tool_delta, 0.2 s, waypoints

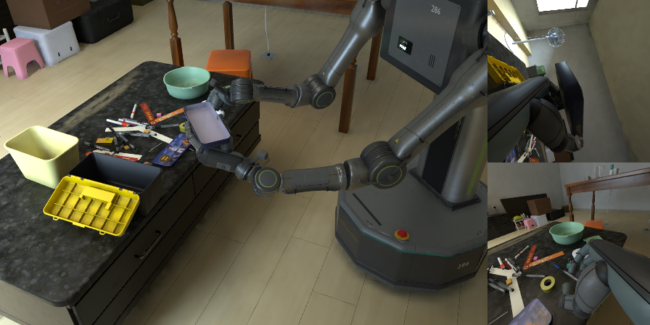R -183 883 1513, -65 76 6, 3 -5 100, 13, tips 20 33 128, 21 75 130, 7 52 88, -12 48 79, -25 47 71. L -134 670 1085, -30 -47 83, 94 0 34, 52, tips 17 -9 148, 17 -102 149, 8 -54 74, -12 -51 67, -26 -50 60. Camera 978, -2 60 80, 100 3 0

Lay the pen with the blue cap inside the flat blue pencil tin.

R483523491485503519495t500501500i500500501m500499500r500500499l500499500 L500500500500500500485t502468496i503533495m500501501r500500500l500500500
